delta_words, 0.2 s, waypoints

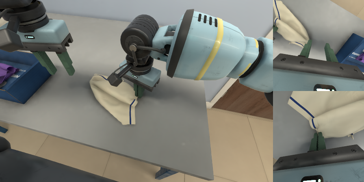R 9 351 263, 0 100 1, -83 0 56, 2. L -205 233 257, 0 100 0, -100 0 7, 42. Base. Head 14 52. Camera 366, 0 79 62, 100 0 0

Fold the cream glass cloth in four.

R down 2 tipaway 0 close 1 L right 2 down 1 near 1 tipaway 0 B500500500
